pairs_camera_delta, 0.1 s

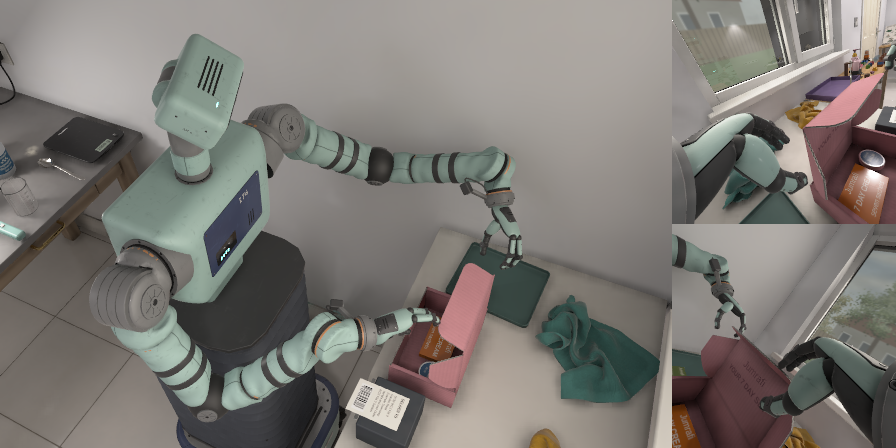R 163 201 1166, 62 28 74, 76 -46 -46, 47, tips 13 11 105, 18 67 105, 3 74 105. L 350 74 1305, -30 88 36, -62 -47 63, 45, tips 13 -11 104, 18 -69 106, 3 -69 105. Base. Camera 1251, -3 -66 -75

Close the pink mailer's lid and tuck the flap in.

R: position x=-14 y=+22 z=-20 rotation rx=+3.8 ry=-6.2 rz=+4.6 grip=-1 thumb thumb_x=+0 thumb_y=-1 thumb_z=+0 index index_x=+0 index_y=+2 index_z=+0 middle middle_x=+0 middle_y=-5 middle_z=+0 | L: position x=+0 y=+0 z=+0 grip=-1 thumb thumb_x=+0 thumb_y=+0 thumb_z=+0 index index_x=+0 index_y=+0 index_z=+0 middle middle_x=+0 middle_y=-1 middle_z=+0 | base forward=+0 left=+0 turn_left=+0.0
